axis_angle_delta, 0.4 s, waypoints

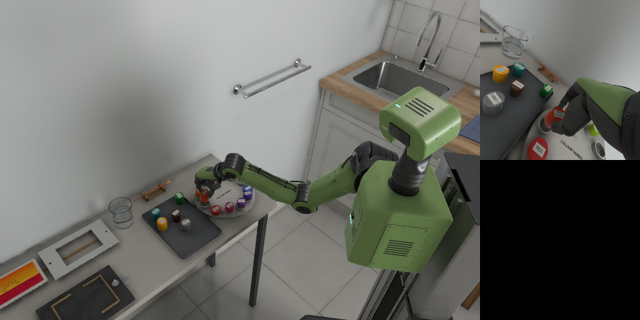R 579 -328 86, 6 -4 -100, 86 -51 7, 17, tips 15 25 124, 15 68 125, 6 45 63, -10 43 55. Base. Camera 376 678 1117, 6 -76 -65, -99 -11 4

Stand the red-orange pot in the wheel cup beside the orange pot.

position: -0.1 0.0 -1.4; rotation: -0.12 0.07 0.99 0.3; gripper: 0.2; thumb: 0.1 1.4 -0.3; index: 0.2 -1.4 -0.4; middle: 0.0 0.0 0.0; ring: 0.0 0.0 0.0
